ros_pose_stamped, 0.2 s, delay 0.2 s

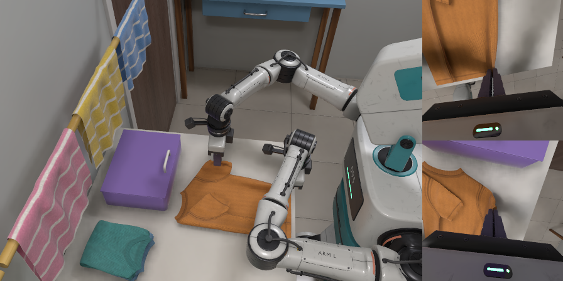R 508 -171 56, 2 -8 -100, -1 -100 8, 3. L 278 -107 33, 0 -15 -99, -1 -99 15, 5. Base. Camera 430 636 1054, 8 -67 -74, -99 -12 0
right_pose: {position: {x: 0.5076, y: -0.1715, z: 0.0557}, orientation: {x: 0.999, y: -0.005, z: 0.008, w: 0.040}}
right_gripper: {position: 0.0026}
left_pose: {position: {x: 0.2778, y: -0.1070, z: 0.0334}, orientation: {x: 0.997, y: -0.004, z: 0.001, w: 0.074}}
left_gripper: {position: 0.0050}
base: {forward: 0.0000, left: 0.0000, turn_left: 0.000}

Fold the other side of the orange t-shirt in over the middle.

right_pose: {position: {x: 0.5074, y: -0.1361, z: 0.0795}, orientation: {x: 0.996, y: -0.005, z: 0.028, w: 0.084}}
right_gripper: {position: 0.0002}
left_pose: {position: {x: 0.2777, y: -0.0980, z: 0.0405}, orientation: {x: 0.989, y: -0.004, z: -0.002, w: 0.148}}
left_gripper: {position: 0.0069}
base: {forward: -0.0002, left: -0.0001, turn_left: 0.000}
